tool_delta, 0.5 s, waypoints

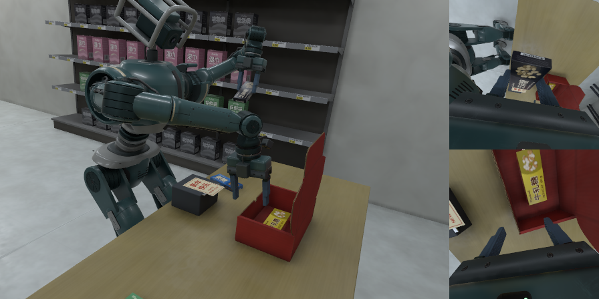R 107 406 753, 15 99 -2, 86 -14 -50, 80. L 104 182 1230, -9 98 -19, 89 -1 -45, 53. Base. Camera 534, 3 34 94, 100 -9 0

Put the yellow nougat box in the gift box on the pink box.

R585547552509493497500 L499499499500498500491 B500500500
